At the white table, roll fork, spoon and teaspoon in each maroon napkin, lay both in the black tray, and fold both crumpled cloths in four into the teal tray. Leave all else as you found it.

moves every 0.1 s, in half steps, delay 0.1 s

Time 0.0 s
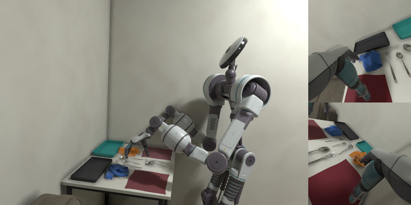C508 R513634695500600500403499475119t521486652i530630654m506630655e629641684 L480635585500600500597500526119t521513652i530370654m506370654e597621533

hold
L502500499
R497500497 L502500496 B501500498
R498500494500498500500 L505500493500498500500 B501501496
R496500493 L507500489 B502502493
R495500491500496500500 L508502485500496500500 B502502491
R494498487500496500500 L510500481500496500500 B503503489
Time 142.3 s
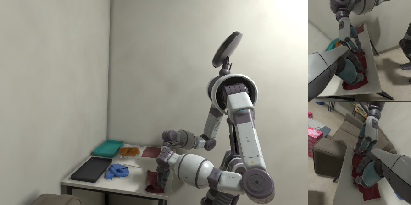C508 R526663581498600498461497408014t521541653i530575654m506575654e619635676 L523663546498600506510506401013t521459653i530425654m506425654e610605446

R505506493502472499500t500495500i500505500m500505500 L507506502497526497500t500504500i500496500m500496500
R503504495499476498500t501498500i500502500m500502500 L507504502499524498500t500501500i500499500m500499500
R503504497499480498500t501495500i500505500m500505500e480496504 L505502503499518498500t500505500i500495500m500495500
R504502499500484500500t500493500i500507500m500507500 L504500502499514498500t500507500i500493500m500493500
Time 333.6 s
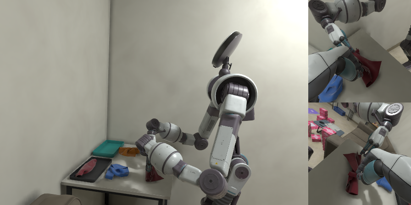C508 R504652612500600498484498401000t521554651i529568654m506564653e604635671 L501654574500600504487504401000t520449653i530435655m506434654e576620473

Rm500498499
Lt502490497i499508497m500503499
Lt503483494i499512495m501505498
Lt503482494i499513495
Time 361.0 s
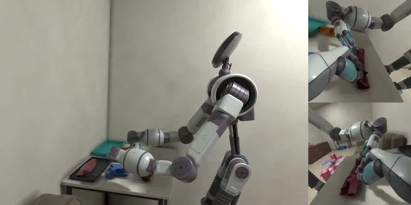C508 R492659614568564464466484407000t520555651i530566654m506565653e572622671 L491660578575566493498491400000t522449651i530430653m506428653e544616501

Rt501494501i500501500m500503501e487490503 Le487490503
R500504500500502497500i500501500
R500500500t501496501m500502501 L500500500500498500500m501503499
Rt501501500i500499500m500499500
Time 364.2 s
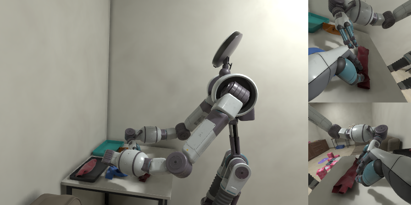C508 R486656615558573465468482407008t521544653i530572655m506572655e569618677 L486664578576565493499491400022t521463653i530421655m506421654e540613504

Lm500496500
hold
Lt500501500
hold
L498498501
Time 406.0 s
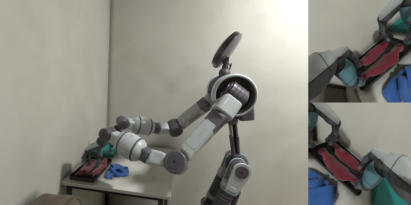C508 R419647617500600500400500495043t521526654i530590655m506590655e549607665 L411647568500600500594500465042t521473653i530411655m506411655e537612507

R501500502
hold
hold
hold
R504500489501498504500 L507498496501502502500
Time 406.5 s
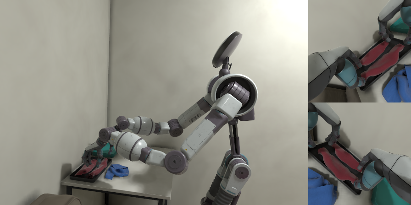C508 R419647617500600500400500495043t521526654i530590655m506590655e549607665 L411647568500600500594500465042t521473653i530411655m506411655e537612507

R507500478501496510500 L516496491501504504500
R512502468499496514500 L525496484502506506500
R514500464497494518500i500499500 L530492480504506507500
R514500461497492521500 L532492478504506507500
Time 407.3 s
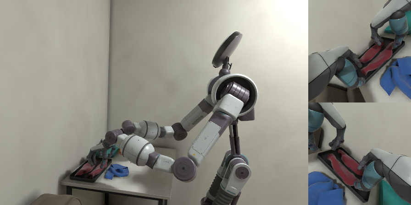C508 R422647605478598497403478488042t521526654i530589655m506590655e560616664 L421645562491600504590510458042t521473653i530411655m506411655e549617494

R504516471 L531494481505508506500
R501524476 L530494480504508507500
R500532482 L530496480504506507500
R499534490 L530496480504506505500
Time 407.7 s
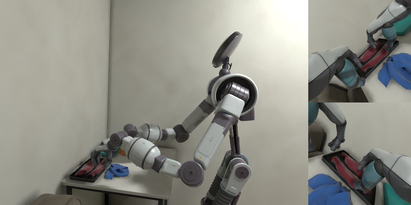C508 R422651600475597496404475487042t521526654i530589655m506590655e561618661 L428644558486599507587516454042t521473653i530411655m506411655e557618487

R499532496501500502500 L527494482504506505500m500501500
R497524500 L522496486501506504500t500499500i500501500
R497520500 L516498491503504503500
R491510502 L507498496
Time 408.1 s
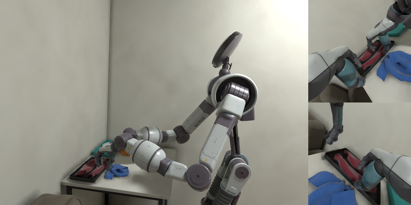C508 R422657599474597497404474487042t521526654i530589655m506590655e562619659 L433643555482598510585520451041t521473653i530412655m506412655e562618481

R488504502
R487500503
R488502502
R488502502
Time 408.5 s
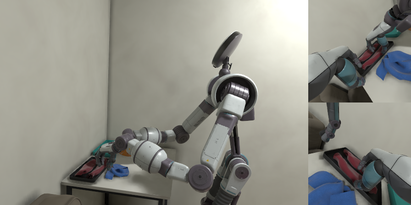C508 R420658599474597497404474487042t521526654i530589655m506590655e560618658 L433642554482598511584521451040t522472653i530412655m506412655e562618481

R487500500
R486498502
R486500502
hold
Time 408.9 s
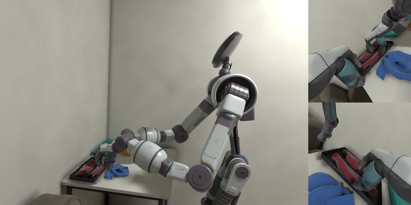C508 R417658600474597497404474487042t521526654i530589655m506590655e558617657 L433642554482598511585521451040t522472653i530412655m506412655e562618481

hold
hold
hold
R498504501
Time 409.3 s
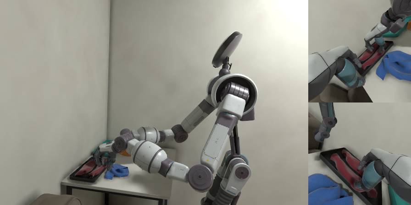C508 R416658600474597497404474487042t521526654i530589655m506590655e558617657 L433642554482598511585521451040t522472653i530412655m506412655e562618481

R498508501
hold
Rt500501500
hold
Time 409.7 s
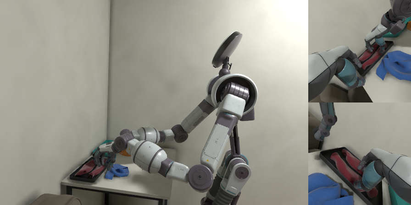C508 R416659600474597497404474487042t521526654i530589655m506590655e558617657 L433642554482598511585521451040t522472653i530412655m506412655e562618481

hold
hold
R499504498
R497508500
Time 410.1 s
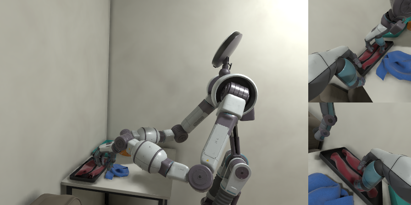C508 R416659600474597497404474487042t521527654i530589655m506590655e558617657 L433642554482598511584521451040t522472653i530412655m506412655e562618481

hold
Rt500499500
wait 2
R500504500
R498508501e497496505
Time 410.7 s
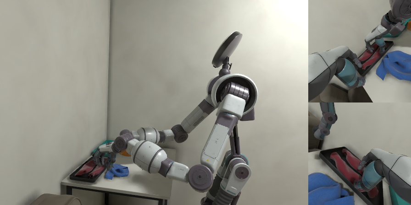C508 R416660600474597497404474487042t522527653i530589655m506590655e558617657 L433642554482598511585521451040t522472653i530412655m506412655e562618481

hold
Rt500498500
R500504500
hold
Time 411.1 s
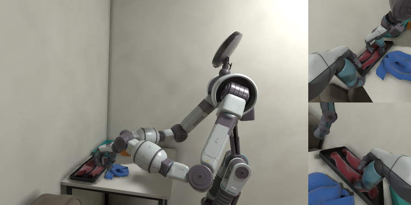C508 R415661600474597497404474487040t521528653i530589655m506590655e557616657 L433643554482598511585521451040t522472653i530412655m506412655e562618481

Rt500497500
R496502501
R491502502t500496500
R488502502
R487502503
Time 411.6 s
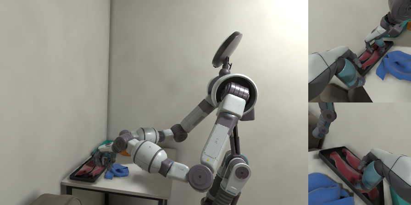C508 R414661600475597497404474487043t521526653i530589655m506590655e556615657 L433642554482598511585521451040t522472653i530412655m506412655e562618481

R487500503
R488498502
R488498502t500501501
R490500501
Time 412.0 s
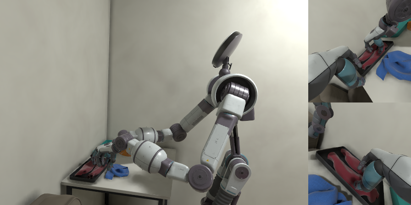C508 R412661600474597497404474487045t521524653i530589655m506590655e554614656 L433642554482598511584521451040t522472653i530412655m506412655e562618481

R493500501t500503500
hold
hold
hold
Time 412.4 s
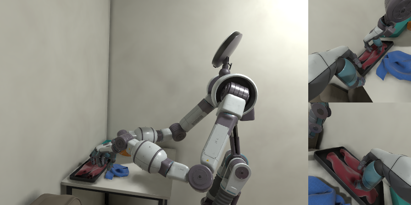C508 R411661601474597497404474487042t521527653i530589655m506590655e554614656 L433642554482598511585521451040t522472653i530412655m506412655e562618481

hold
hold
R501478502
R504456505
R510442512498496501500
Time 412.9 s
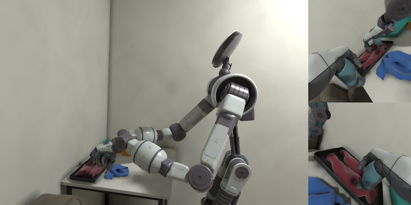C508 R411656601474596497404474487042t521527653i530589655m506590655e554613657 L433642554482598511585521451040t522472653i530412655m506412655e562618481

R521446524500492500500
R535452541500490500500
R548456554498488501500
R562466563498486501500
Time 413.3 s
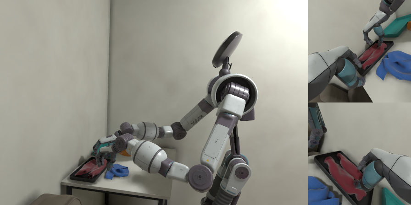C508 R419645610473596494406472480042t521527653i530589655m506590655e558614669 L433643554482598511584521451040t522472653i530412655m506412655e562618481

R568472568500486503500e554498601
R569482565498484501500
R569494559497482503500t500499500i500501500 L501500502498500501500
R569500557497480503500 L509502511502500506500
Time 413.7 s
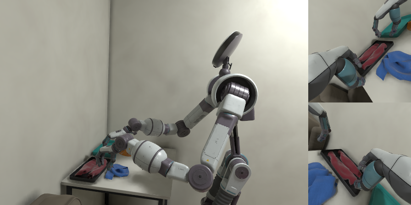C508 R433641622471595491410469469042t521527653i530590655m506590655e570613689 L433642555482598511584521451040t522472653i530412655m506412655e563618481

R572502554497478503500 L518504521508502512500t500501500i500499500m500499500
R574500553498476501500 L529506534510502518500
R577502550497476500500t500499500m500501500 L532508541513502521500
R498496504498500501500 L496496498497500497500
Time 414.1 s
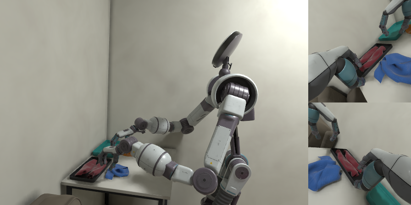C508 R440641626471595488413468463043t521526653i530590655m506590655e578611700 L438643560472594517581533452042t521473653i530411655m506411655e571623482

hold
R500502500500500500500
hold
hold
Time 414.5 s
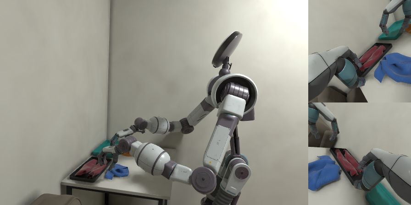C508 R440641626470595488413468462044t521526653i530590655m506591655e578611700 L435643557477596514583527451042t521473653i530411655m506411655e567620481

R503500503
Re495488512
Re493482519
R496496514e490474525
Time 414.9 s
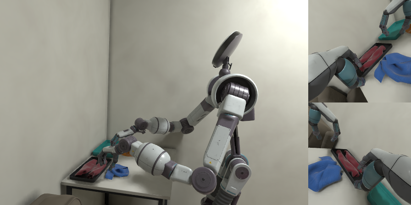C508 R441641625470595488413468462044t521526653i530590655m506591655e577610701 L436643556477596514583527451042t521473653i530411655m506411655e567620481

R504510499499500498500
R504514502499500498500
Re503510495 L500500506500500500500
Re509524477
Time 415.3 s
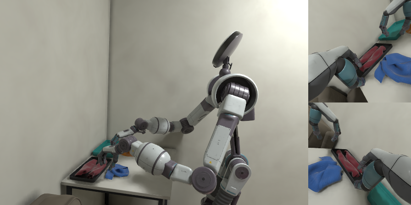C508 R441642625471595487413468463044t521526653i530590655m506591655e578611700 L436643557477596514583527451042t521473653i530411655m506411655e567620481

R501500502e517542452 L501498504
R499494498e518548438
Re520546433
Re518546429
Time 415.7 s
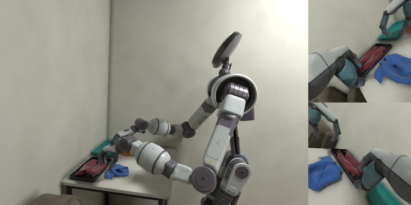C508 R442642625471595486413468462044t521526653i530590655m506591655e582620689 L436643558477596514583527451042t521473653i530411655m506411655e567621481

Re515542425
Re515540422
R500500500e512536419
Re510530416
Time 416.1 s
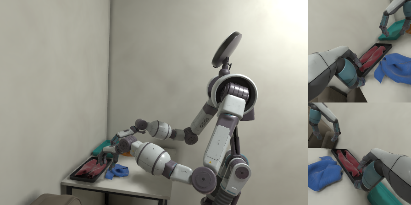C508 R441642625471595486413468463044t521526653i530590655m506591655e585628673 L436642558476596514583527451042t521473653i530411655m506411655e567620481

R499498498e507526413
R500500500e505522420
Re501512449
hold
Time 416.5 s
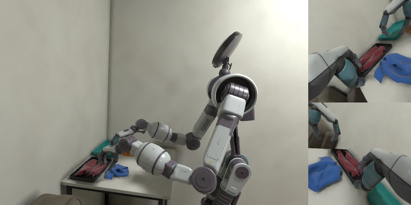C508 R441642625471595486413468462044t521526653i530590655m506591655e586632658 L436643557477596514583527451042t521473653i530411655m506411655e567621481

hold
hold
hold
L509502511504500505500
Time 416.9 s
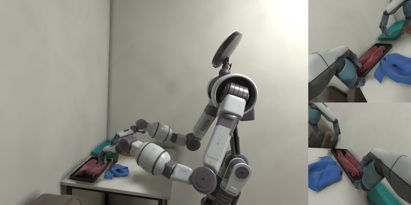C508 R441642625471595487413468463044t521526653i530590655m506591655e586632658 L436643558476596514583527451042t521473653i530411655m506411655e567620481

L518506524506502510500
L527512538509502513500
L530512545510502518500
L532516549511502519500
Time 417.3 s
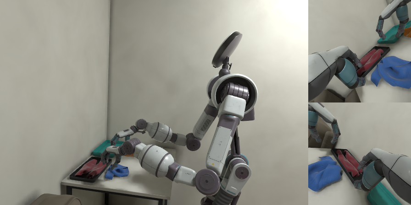C508 R441642625471595487413468463044t521526653i530590655m506591655e586632658 L440644565468593520579538452042t521473653i530411655m506411655e574625484

L532518549511502519500
L527520548510502518500
L527522550511502517500
L526522549510502515500
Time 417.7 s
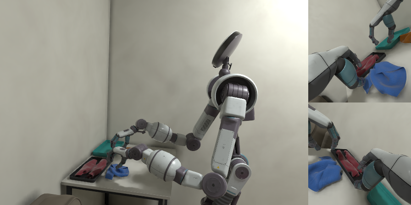C508 R441642625471595487413468462044t521526653i530590655m506591655e586632658 L445648575457586527573551454042t521473653i530411655m506411655e584630489

L526524549510502515500
L522524544509502513500
L521526543509502513500
L516518534506502510500
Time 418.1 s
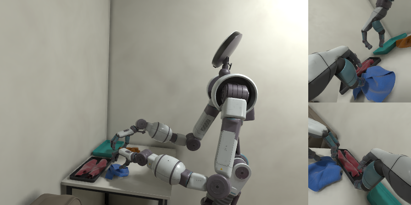C508 R441642625471595487413468462044t521526653i530590655m506591655e586632658 L449652585449579533566561457042t521473653i530411655m506411655e591634495

L512514527505500506500
L505508512504500505500
hold
hold
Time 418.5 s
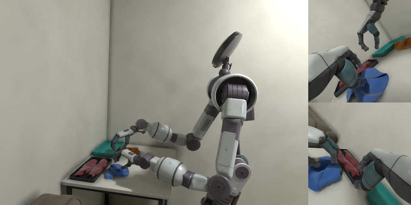C508 R441642625471595487413468463044t521526653i530590655m506591655e586632658 L451654589446576535564565458042t521473653i530411655m506411655e593635497

hold
L498506501
L496510501
L494514502
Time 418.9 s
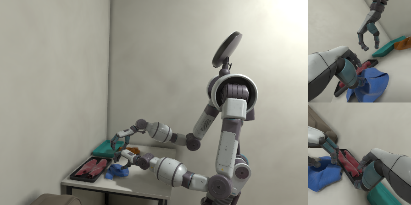C508 R441642625471595487413468463044t521526653i530590655m506591655e586632658 L450656589446576535564564458042t521473653i530411655m506411655e593635497

L493516501
L493520501
L491518502
L490514503
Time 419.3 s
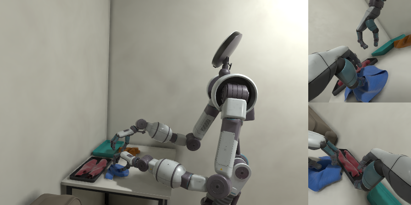C508 R441642625471595487413468462044t521526653i530590655m506591655e586632658 L449659589446576535564564458042t521473653i530411655m506411655e591635497

L488512502
L487512503
L485510505
L485508507
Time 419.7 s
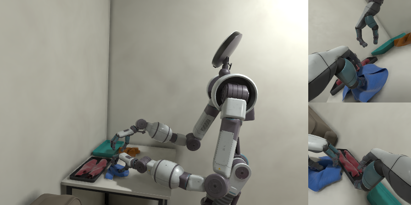C508 R441642625471595487413468463044t521526653i530590655m506591655e586632658 L446661590446576535564564458042t521473653i530411655m506411655e588634498

L485504510
L485504510
L487502509
L490500506
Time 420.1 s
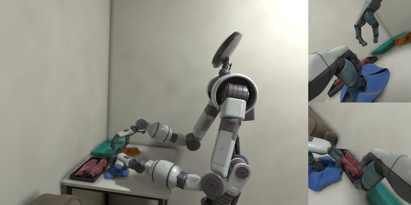C508 R441642625471595487413468463044t521526653i530590655m506591655e586632658 L443662592446576535564564458042t521473653i530411655m506411655e585634500

L492500506
hold
L498500501
hold
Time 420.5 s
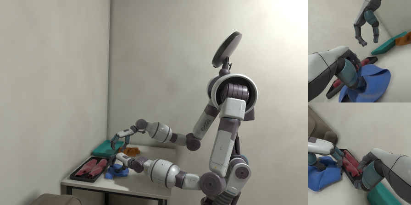C508 R441642625471595487413468463044t521526653i530590655m506591655e586632658 L442662593446576535564564458042t521473653i530411655m506411655e584634501

hold
L496498501
L490496503
L487492506
L488490508
L492486506
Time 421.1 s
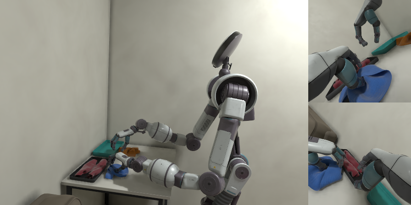C508 R441642625471595487413468463044t521526653i530590655m506591655e586632658 L440661593446576535564564458042t521473653i530411655m506411655e582634502

L494484505
L494482505
L494484505
L495484507
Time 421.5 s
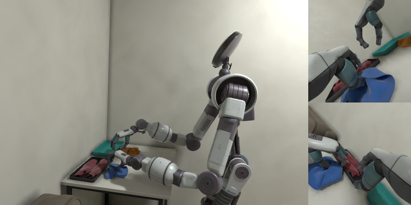C508 R441642625471595487413468463044t521526653i530590655m506591655e586632658 L439658595446576535564564458042t521473653i530411655m506411655e581634503

L495486507
L497488505
L498490504
hold
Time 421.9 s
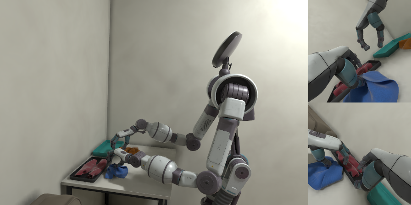C508 R441642625471595487413468463044t521526653i530590655m506591655e586632658 L438655596446577535564564458042t521473653i530411655m506411655e580634504

hold
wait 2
L502502499t500499500i500502500m500502500
L504504499t500497500
L504504499t501490499i499507499m500504499
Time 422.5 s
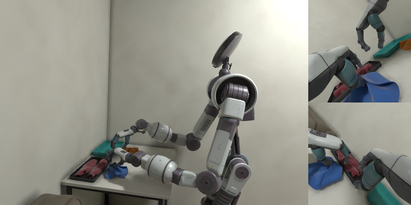C508 R441642625471595487413468463044t521526653i530590655m506591655e586632658 L438655596446576535564564458041t522473653i530412655m506412655e580634504

L503502500t500498500i500502500m500503500
L502502499t500497500i500503500m500504500
L503504497t500499500i500501500m500501500
L503506497t499501500i500501500m500501500
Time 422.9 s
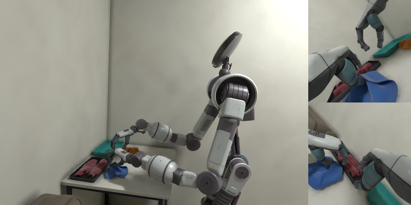C508 R441642625471595487413468463044t521526653i530590655m506591655e586632658 L439656595446576535564564458031t522468653i530416654m506416655e581634504

Lt499498500i500503500m500504500
L503504500t499497500i500504500m500505500
L504504499i500504500m500505500
L504506499t500497500i500504500m500505500
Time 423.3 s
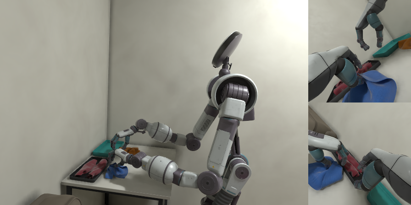C508 R441642625471595487413468462044t521526653i530590655m506591655e586632658 L439657595446576535564564458025t521465653i530420654m506421654e582634504

L503504497t500497500i500504500m500505500
L503504497i500504500
L503504497t500497500i500505500m500504500
L503504497t500497500i500504500m500503500
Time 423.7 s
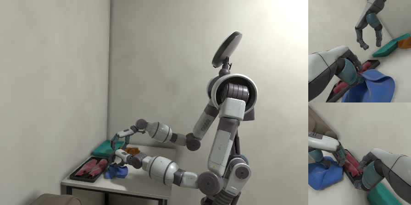C508 R441642625471595487413468462044t521526653i530590655m506591655e586632658 L440657595446576535564564458018t521462653i530424654m506425655e582634503

L503504500t500497500i500505500m500504500
L503504500t500497500i500504500m500503500
L502504499t500497500i500505500m500504500
Lt500496500i500505500m500505500
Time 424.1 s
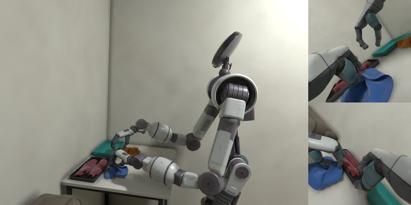C508 R441642625471595487413468463044t521526653i530590655m506591655e586632658 L441658595446576535564564458010t522459653i530429655m506429655e583635503

L502500499i500505500m500505500
Lt500496501i500505500m500505500
L500500500t500496501i500506500m500505500
Lt500496500i500505499m500505500
